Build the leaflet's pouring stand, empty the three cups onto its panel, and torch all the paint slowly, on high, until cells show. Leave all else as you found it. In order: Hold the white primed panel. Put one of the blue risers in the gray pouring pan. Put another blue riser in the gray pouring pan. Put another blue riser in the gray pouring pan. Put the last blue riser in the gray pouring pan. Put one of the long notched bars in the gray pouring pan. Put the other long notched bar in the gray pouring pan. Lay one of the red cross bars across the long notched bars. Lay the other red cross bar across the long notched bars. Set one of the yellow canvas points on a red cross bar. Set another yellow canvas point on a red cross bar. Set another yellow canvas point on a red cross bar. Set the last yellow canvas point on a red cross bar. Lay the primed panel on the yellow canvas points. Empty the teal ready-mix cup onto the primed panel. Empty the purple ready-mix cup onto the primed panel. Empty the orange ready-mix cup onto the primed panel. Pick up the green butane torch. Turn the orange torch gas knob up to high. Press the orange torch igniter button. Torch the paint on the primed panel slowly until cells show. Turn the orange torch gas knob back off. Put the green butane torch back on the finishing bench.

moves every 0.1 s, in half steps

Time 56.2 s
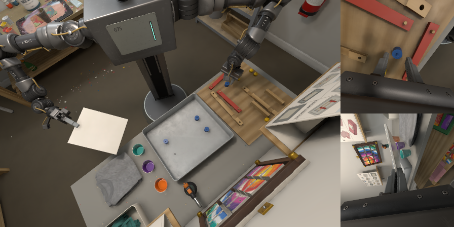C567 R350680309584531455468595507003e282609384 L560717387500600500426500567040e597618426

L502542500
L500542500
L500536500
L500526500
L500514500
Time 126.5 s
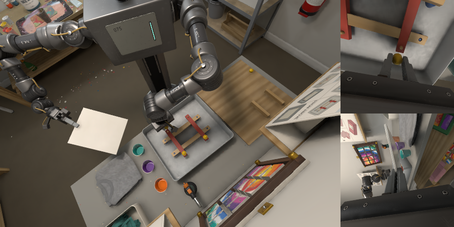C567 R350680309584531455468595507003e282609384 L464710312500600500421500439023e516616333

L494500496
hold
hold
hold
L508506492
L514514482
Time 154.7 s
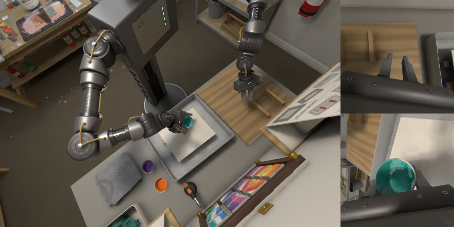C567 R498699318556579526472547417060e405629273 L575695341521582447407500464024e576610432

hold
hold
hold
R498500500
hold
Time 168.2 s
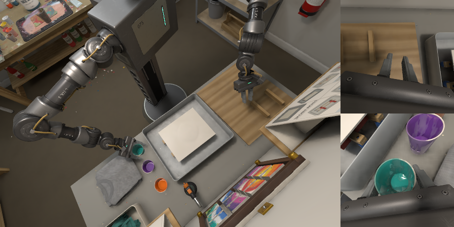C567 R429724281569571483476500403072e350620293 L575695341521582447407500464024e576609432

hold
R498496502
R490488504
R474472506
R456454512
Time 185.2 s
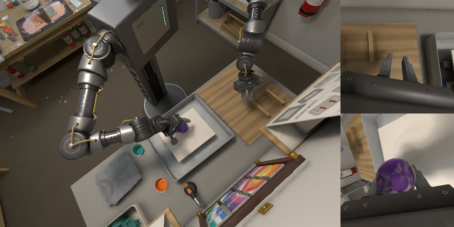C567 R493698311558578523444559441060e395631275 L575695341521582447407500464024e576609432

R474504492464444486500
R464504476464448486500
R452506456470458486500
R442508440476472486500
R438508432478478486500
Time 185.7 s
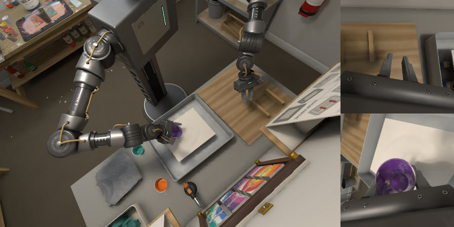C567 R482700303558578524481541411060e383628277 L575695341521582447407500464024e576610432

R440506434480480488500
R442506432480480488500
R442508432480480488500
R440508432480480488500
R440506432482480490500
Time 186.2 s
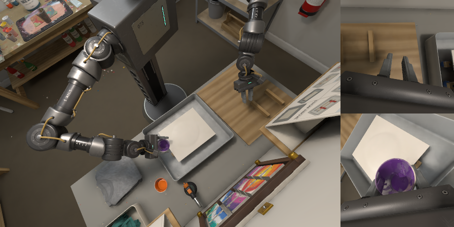C567 R467702285563575521502525403060e367624282 L575695341521582447407500464024e576610432

R440506434482480490500
R442506434480480488500
R440508434480480488500
R442512434480482488500
R448530442484484490500
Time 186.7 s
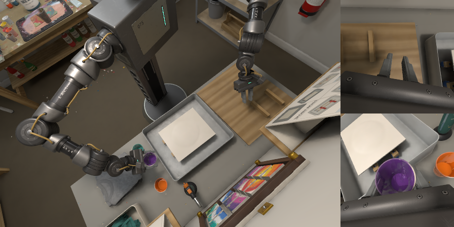C567 R451704268567572520521507403060e360621286 L575695341521582446407500464024e576610432

R458548452486486492500
R478564472
R494572490496498500500
R500560500
R500544502
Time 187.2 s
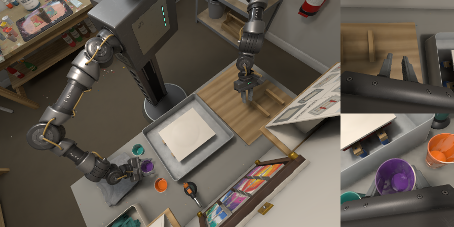C567 R445719261568571520528500404060e364627284 L575695341521582447407500464024e576609432

R500528500
R500520500
R500512500
hold
hold
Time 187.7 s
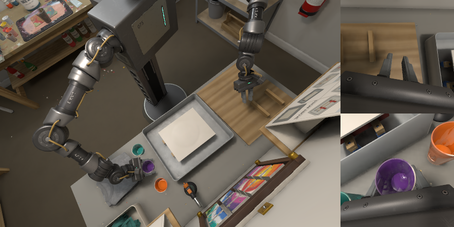C567 R445724261568571520528500404060e366629284 L575695341521582447407500464024e576609432

hold
hold
R500500500500500500525
hold
hold
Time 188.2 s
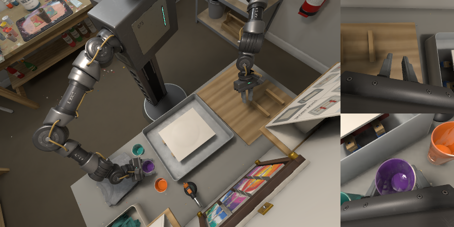C567 R445724261568571520528500404068e366629284 L575695341521582447407500464024e576610432

hold
hold
hold
R500498500
R490488498
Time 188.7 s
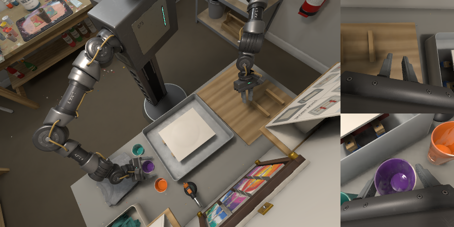C567 R445724261568571520528500404085e366629284 L575695341521582447407500464024e576609432

R476474494
R456452488
R444436478
R460436458
R488446436
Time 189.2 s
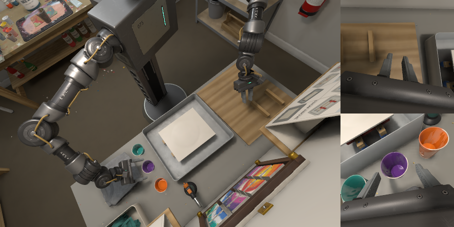C567 R435712256568571519528500404085e359622287 L575695341521582446407500464024e576609432

R530470422
R558494420e580526460
R564506432
R554502444
R534502464
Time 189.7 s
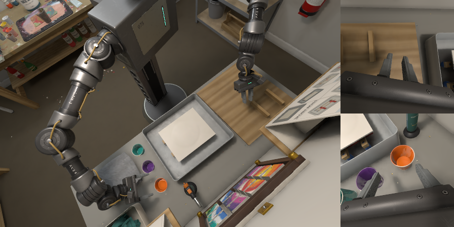C567 R445709238568571520528500404085e376627279 L576695341521582447407500464024e576609432

R522500478
R510502490
hold
hold
hold
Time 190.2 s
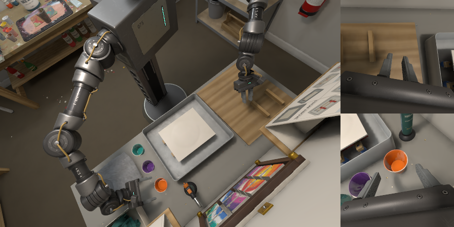C567 R450709234568571520528500404085e381628277 L575695341521582447407500464024e576609432

R508508504
R516518506
R530530510
R538538512
R538540512
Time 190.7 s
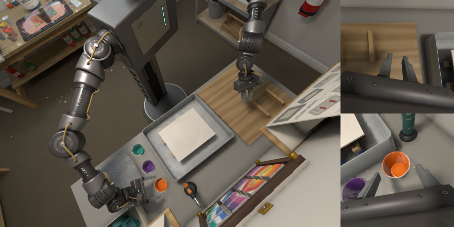C567 R454713236568571520528500404085e385632277 L575695341521582447407500464024e576610432

R534536510
R532532510
R530530510
R522524508
R514514504
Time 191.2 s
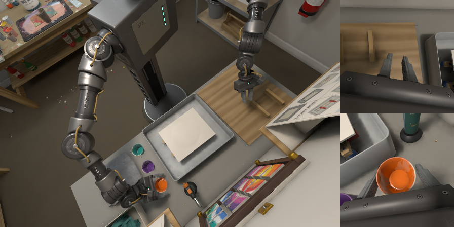C567 R463723239568571520528500404085e391638277 L575695341521582447407500464024e576609432

R508506502
hold
hold
R500500500500500500497
R500500500500500500496
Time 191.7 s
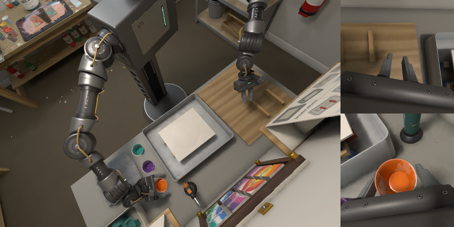C567 R464724239568571520528500404082e392638277 L575695341521582447407500464024e576609432

R500500500500500500497
hold
R498498500500500500497
hold
R500500500500500500497
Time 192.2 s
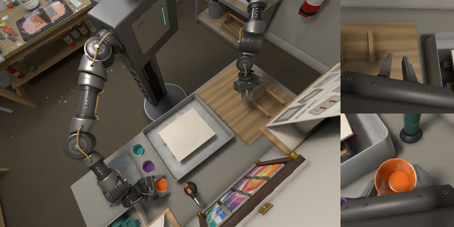C567 R464724239568571520528500404076e392638277 L575695341521582447407500464024e576609432

hold
R500500502500500500497
hold
R500498500500500500497
hold
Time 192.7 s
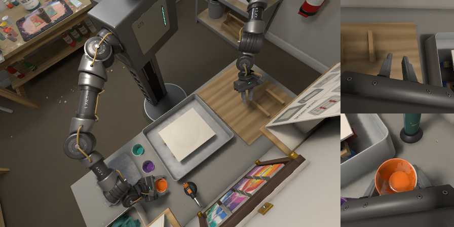C567 R464724239568571520528500404067e392638277 L575695341521582447407500464024e576610432

R500500500500500500497
hold
R500500500500500500497
hold
R500496500
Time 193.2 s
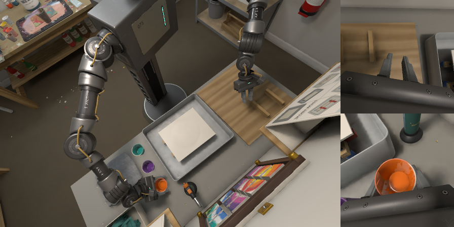C567 R464724239568571520528500404062e392638277 L575695341521582447407500464024e576610432

R500484500500500500497
R500468500
R500444502
R502424506
R508420522504504502500
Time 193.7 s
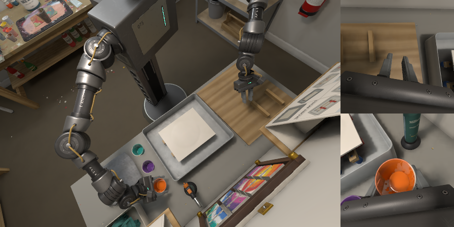C567 R464713239568571520528500404060e387632276 L575695341521582447407500464024e576610432

R518430544508508504500
R528458570514512508500
R536478588518516510500
R538490598518518510500
R538494600518520510500
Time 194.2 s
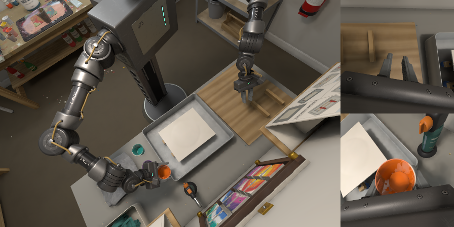C567 R470703255565573520517512402060e378627278 L575695341521582447407500464024e576610432

R540492600520520512500
R540492600520520512500
R540492600520518510500
R540492600520518510500
R540492602520518512500e534506490
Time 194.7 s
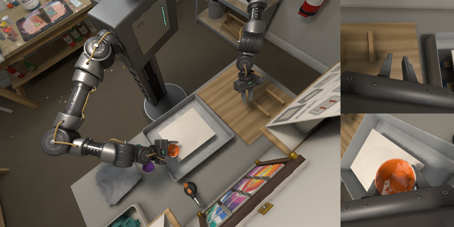C567 R482701283561576522496531405060e380629278 L575695341521582447407500464024e576609432

R538492602520520512500e542510490
R538492598518520512500e548514490
R536494594518518510500e554512490
R534494582516514508500e556514492
R526494564514512508500e546512494
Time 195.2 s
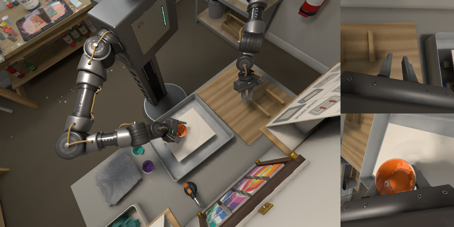C567 R490699306558578524478543412060e393632275 L575695341521582447407500464024e576610432

R518496546510508506500
R510496528506506502500
R504498512
R500500504500500500500
R500500500
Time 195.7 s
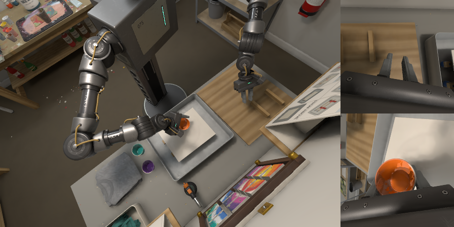C567 R494699315556579525471547417060e398633275 L575695341521582447407500464024e576609432

hold
hold
hold
hold
R504498500508512504500
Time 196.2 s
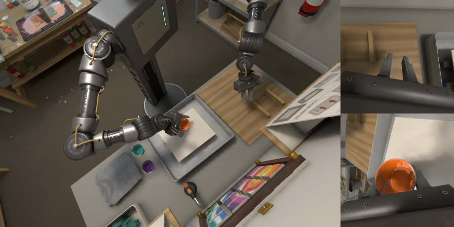C567 R494699315556579525472547416060e398633275 L575695341521582447407500464024e576609432

R508498500516526506500
R510498498524538508500
R510498498528544510500
R512498498530546512500
R514498498530546512500
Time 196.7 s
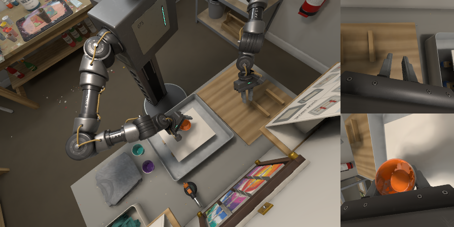C567 R496698314558578523447558438060e400634275 L575695341521582447407500464024e576609432

R512498496530546512500
R512498496530548512500
R512500496530546510500
R510500496532544506500e498502500
R508498494536544502500
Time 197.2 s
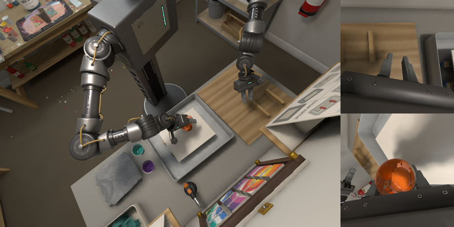C567 R500698313560577521423563488060e402636275 L575695341521582447407500464024e576610432

R508498492538542498500
R508498490538540494500
R506498488540540490500
R506496488540540490500
R506496488540538488500
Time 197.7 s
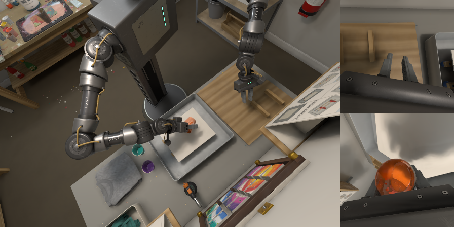C567 R502698311570568522429562534060e393639277 L575695341521582447407500464024e576610432

R506490488540534484500
R502482488542532480500
R496466488546526472500
R492452488548520464500
R490444486548516458500
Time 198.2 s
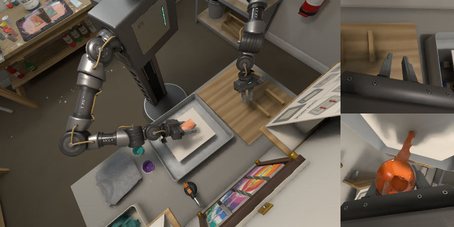C567 R502691308588540523458548577060e381643281 L575695341521582447407500464024e576610432

R490444486544514458500e466510516
R490456490534510466500e480510512
R494470494522506476500e488512508
R498484498510502488500
hold
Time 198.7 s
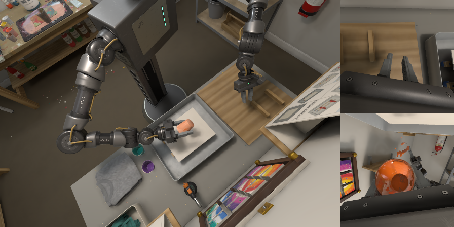C567 R500681305597511523475534591060e376646284 L575695341521582447407500464024e576610432

hold
hold
hold
hold
hold
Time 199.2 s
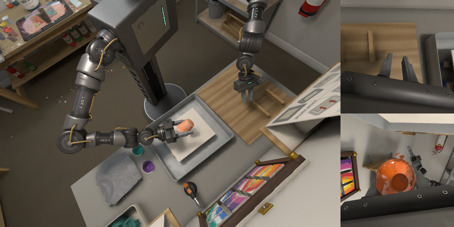C567 R500681305597510523475534591060e376646284 L575695341521582447407500464024e576610432

hold
hold
hold
hold
hold
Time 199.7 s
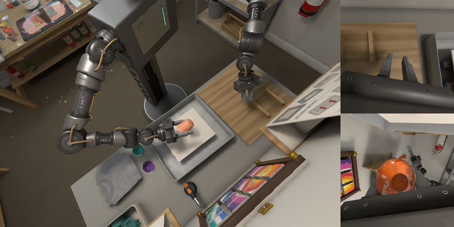C567 R500681305597510523475534591060e376646284 L575695341521582447407500464024e576610432

hold
hold
hold
hold
hold
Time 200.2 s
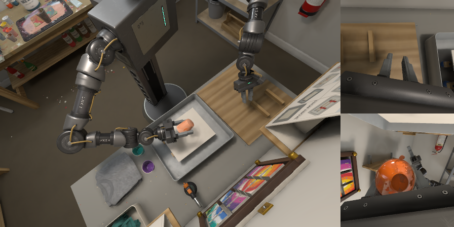C567 R500681305597510523475534590060e376646284 L575695341521582447407500464024e576610432

hold
hold
hold
hold
hold
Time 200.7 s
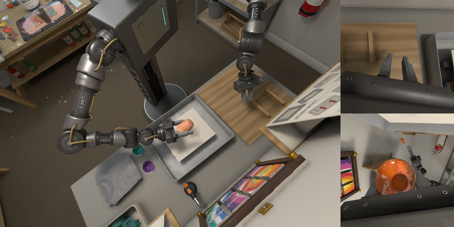C567 R500681305597510523475534590060e376646284 L575695341521582447407500464024e576610432

hold
hold
hold
hold
hold
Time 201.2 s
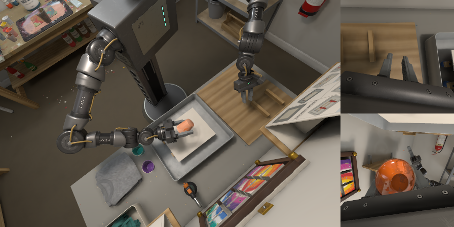C567 R500681305597510523475534590060e376646284 L575695341521582447407500464024e576610432

hold
hold
hold
hold
hold
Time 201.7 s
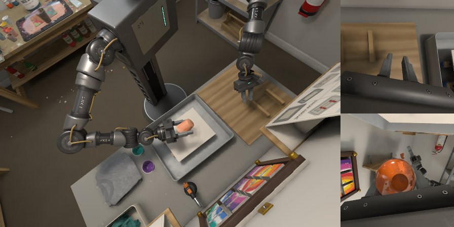C567 R500681305597510523475534590060e376646284 L575695341521582447407500464024e576610432

hold
hold
hold
hold
hold
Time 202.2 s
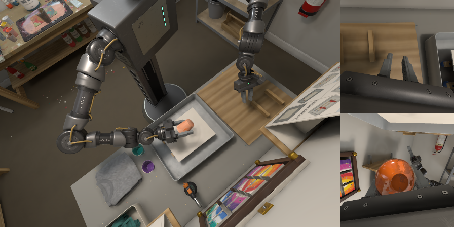C567 R500681305597510523475534590060e376646284 L575695341521582447407500464024e576610432

hold
hold
hold
hold
hold
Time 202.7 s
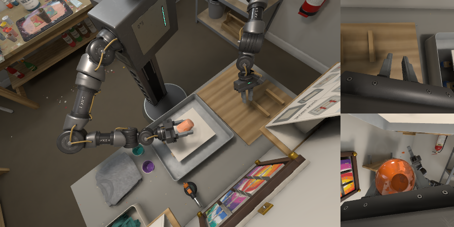C567 R500681305597510523475534590060e376646284 L575695341521582447407500464024e576610432

hold
hold
hold
hold
hold
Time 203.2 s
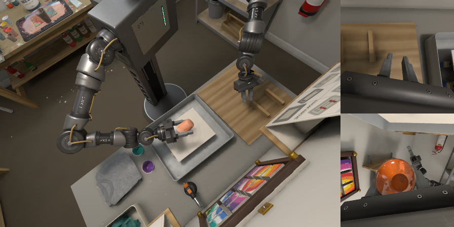C567 R500681305597510523475534590060e376646284 L575695341521582447407500464024e576610432

hold
R504514504490498510500
R508532508478494522500
R510548512464490534500
R510558514454486542500
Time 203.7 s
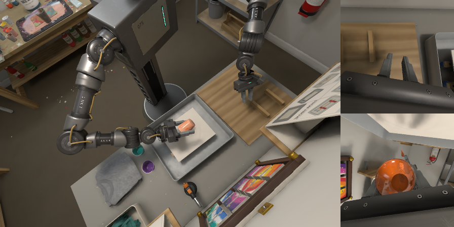C567 R501687306593527524466543584060e378644282 L575695341521582447407500464024e576610432

R508556514448480544500
R506548516448476540500
R500532514446468530500
R494516516448460522500
R492506516450454516500
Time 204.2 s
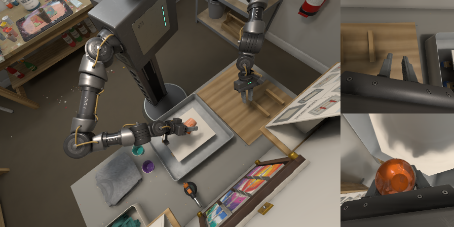C567 R502697310574564522435561545060e391641277 L575695341521582447407500464024e576610432

R490504516450452514500
R490502514452452510500e546474488
R490500512454450506500
R488500510456446500500
R486502508458444494500
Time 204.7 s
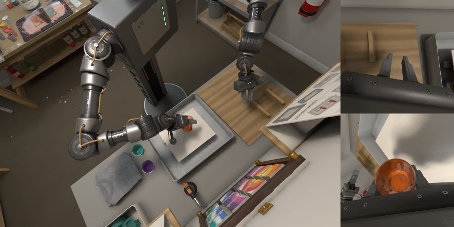C567 R499698313560577521424563484060e401635275 L575695341521582447407500464024e576610432

R486502506460444490500
R484502504462444486500
R484502504464442486500
R482502500464444486500
R478504480464446486500
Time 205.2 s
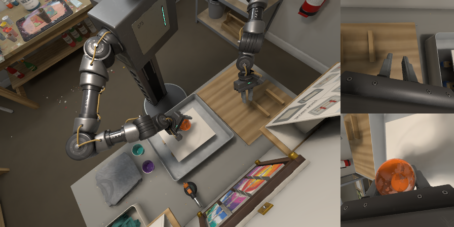C567 R495699314557579524454555430060e399634275 L575695341521582447407500464024e576610432

R472506460466452486500
R466506436472464486500
R464506422480474488500
R464506414482480490500e448480508
R468504414484484490500e456480508
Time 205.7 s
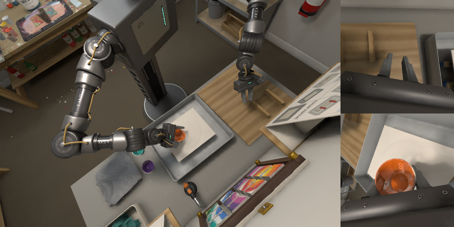C567 R488700300558578524483540410060e386631276 L575695341521582447407500464024e576609432

R468506414484484490500e460482508
R466506414484484490500
R466506414482484490500
R466506416482484490500
R466506414484484490500
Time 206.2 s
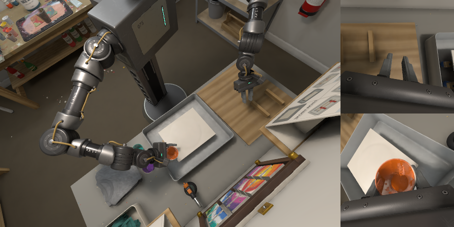C567 R479702277562576521500527404060e378628278 L575695341521582447407500464024e576609432

R466506414484484490500
R466506414482484490500
R466506416482484492500
R466506414484484492500
R468508416484484490500
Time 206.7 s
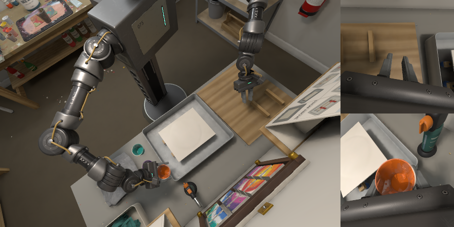C567 R469703252566573520518510402060e379627278 L575695341521582447407500464024e576609432

R470524422484484490500
R476542436486486494500
R486562460492492496500
R494572484
R498566498
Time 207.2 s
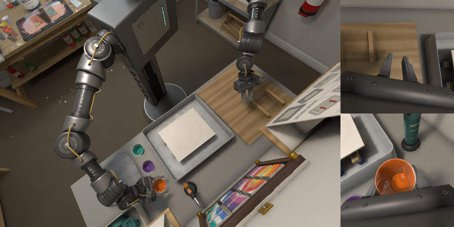C567 R464715239568570520528500404060e388634276 L575695341521582447407500464024e576610432

R498548500
R500532502
R500522502
R502512500
hold
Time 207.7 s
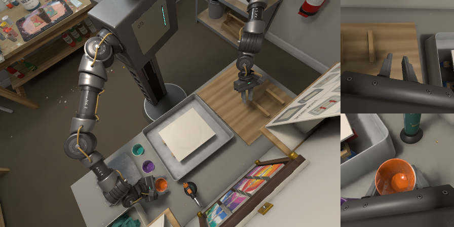C567 R464724239568570520528500404060e392639277 L575695341521582447407500464024e576609432

hold
hold
hold
hold
hold
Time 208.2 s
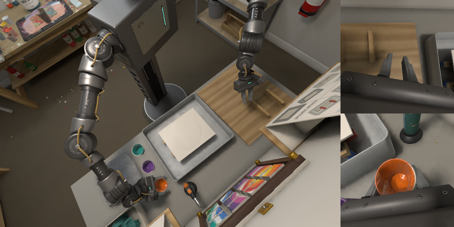C567 R464724239568571520528500404060e392639277 L575695341521582447407500464024e576610432

hold
hold
R498500502500500500524
hold
R500500500
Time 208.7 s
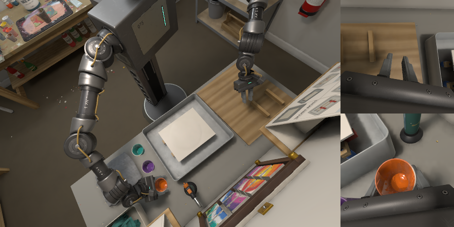C567 R464724239568571520528500404068e391639277 L575695341521582447407500464024e576610432

hold
hold
hold
R498496500
R488488498
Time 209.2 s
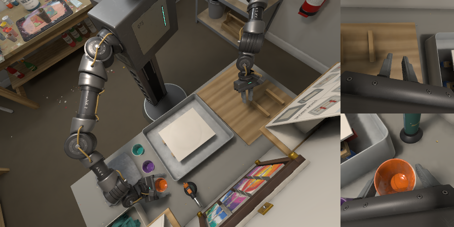C567 R464724239568571520528500404084e392639277 L575695341521582447407500464024e576610432

R474474492
R456454488
R450436482500500498497
R470426480502500492500
R506430478504500486500
